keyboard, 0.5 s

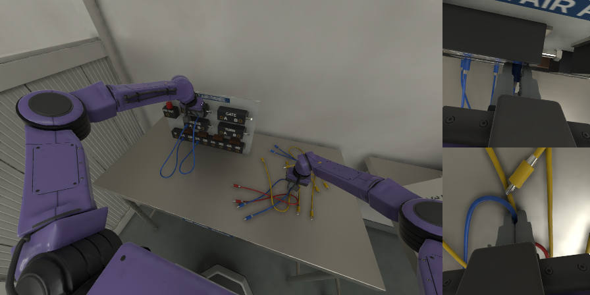R 354 679 383, 1 100 3, 93 0 -37, 5. L -108 411 634, 17 84 51, 95 0 -31, 13. Base. Head 20 46. Camera 691, 0 72 70, 100 0 0

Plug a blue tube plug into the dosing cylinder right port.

R> x5 L> s1 x13
